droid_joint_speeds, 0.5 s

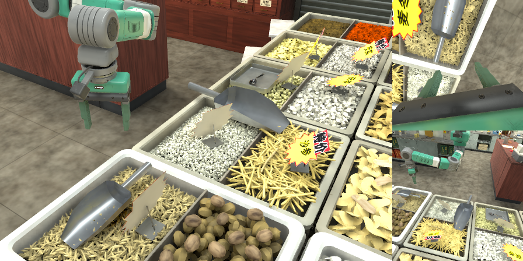R joints -6 85 73 78 -84 -107 -13, 495 -294 168, -6 1 -100, -85 -53 5, 75. Torso joints 10. Base. Camera 1013 -739 596, -44 70 -57, 85 53 0

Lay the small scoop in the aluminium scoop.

[0.14, 0.01, 0.13, -0.42, 0.04, 0.13, 0.98, 0.32, 0.001, 0.000, 0.000, 0.000]
